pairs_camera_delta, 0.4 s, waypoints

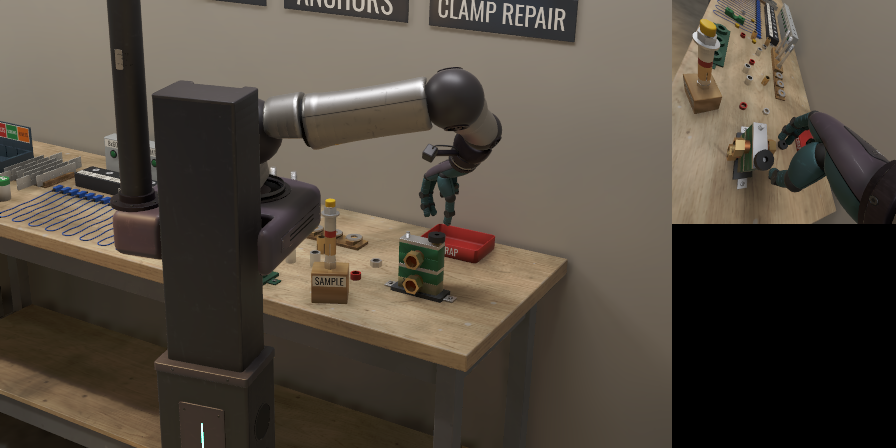R 213 -20 2187, 0 93 36, -48 -31 82, 46, tips 15 16 124, 23 77 126, 6 78 125, -10 40 66, -21 39 60. Base. Camera 969, 0 -93 -37

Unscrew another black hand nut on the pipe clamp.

position x=-3 y=+41 z=+6 rotation rx=+0.4 ry=+11.6 rz=+4.7 thumb thumb_x=+0 thumb_y=+0 thumb_z=+0 index index_x=+0 index_y=+0 index_z=+0 middle middle_x=+0 middle_y=+1 middle_z=+0 ring ring_x=+0 ring_y=+1 ring_z=-1 little little_x=+0 little_y=+0 little_z=-1 | base forward=+0 left=+0 turn_left=+0.0
